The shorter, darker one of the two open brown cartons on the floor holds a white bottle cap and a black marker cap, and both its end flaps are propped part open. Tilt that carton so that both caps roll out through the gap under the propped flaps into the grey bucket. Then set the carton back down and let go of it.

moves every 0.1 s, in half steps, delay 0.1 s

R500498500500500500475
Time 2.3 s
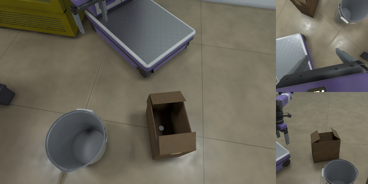C562 R459626401500600500425500434110e544562396

R508500491500502500500
R520504476498504499500
R533508457496506499500
R543512440496510499500e541492484
R552514429495512497500e546488480
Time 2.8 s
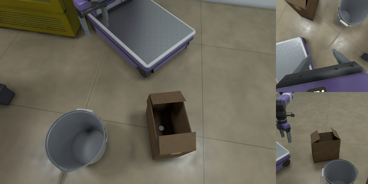C562 R464628394500600498423499437085e548562395

R560514420495512497500e551488481
R562516418495512497500e552486485
R562514418493512498500e548484486
R562514418493512498500e546484487
R562514418495512497500e542484488
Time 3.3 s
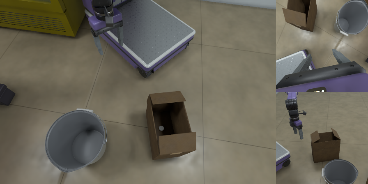C562 R481633371502600493415498447085e561558390

R561512416495512497500e538482487
R562512418493512498500e536482488
R562512418493512498500e535482490
R562512418493512498500e529484492
R562514418493512496500e524484491
